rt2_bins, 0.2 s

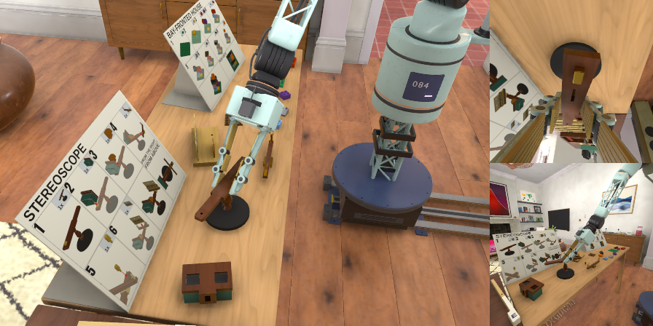R 841 -637 116, 66 -25 -71, 35 94 0, 37. Camera 1550 -499 822, -74 -10 -66, -15 99 2

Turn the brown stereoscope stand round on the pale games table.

0 128 129 129 127 127 112 217
